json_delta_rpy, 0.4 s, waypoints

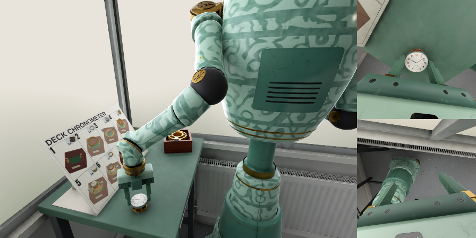R 263 -171 159, 1 0 -100, 28 -96 0, 110. L -240 435 38, 0 0 -100, 45 -89 0, 56. Base. Camera -682 196 517, 91 19 -36, 20 -98 -2

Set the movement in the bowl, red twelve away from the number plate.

{"right": {"position": {"x": -0.1, "y": 0.0, "z": 0.0}}, "left": {"position": {"x": 49.7, "y": -3.6, "z": 36.7}, "rotation": {"roll": 0.1, "pitch": 0.1, "yaw": 9.0}, "grip": 0.40}, "base": {"forward": 0.2, "left": 0.1, "turn_left": 0.0}}
